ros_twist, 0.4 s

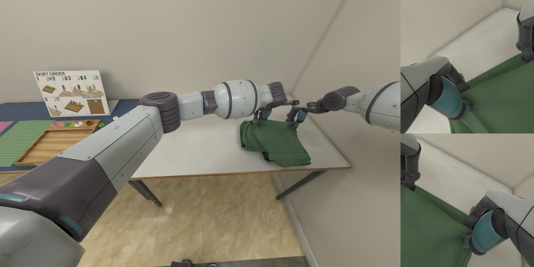R 783 -453 117, -13 7 -99, 99 8 -13, 5, tips 22 45 152, 30 70 154, 7 71 153. L 777 -274 119, -13 -9 -99, -99 -4 13, 3, tips 22 -47 152, 30 -70 155, 6 -70 154. Base. Camera 192 8 662, 65 7 -76, 11 -99 0

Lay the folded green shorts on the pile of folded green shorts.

right_twist: {linear: {x: 0.047, y: 0.003, z: -0.052}, angular: {x: 0.01, y: 0.02, z: -0.01}}
right_gripper: {position: 0.000}
right_thumb: {thumb_x: 0.000, thumb_y: 0.000, thumb_z: 0.000}
right_index: {index_x: 0.000, index_y: 0.000, index_z: 0.000}
right_middle: {middle_x: 0.000, middle_y: 0.000, middle_z: 0.000}
left_twist: {linear: {x: 0.047, y: 0.002, z: -0.053}, angular: {x: 0.01, y: 0.04, z: 0.00}}
left_gripper: {position: 0.000}
left_thumb: {thumb_x: 0.000, thumb_y: 0.000, thumb_z: 0.000}
left_index: {index_x: 0.000, index_y: 0.000, index_z: 0.000}
left_middle: {middle_x: 0.000, middle_y: 0.000, middle_z: 0.000}
cmd_vel: {linear: {x: 0.000, y: 0.000}, angular: {z: 0.000}}
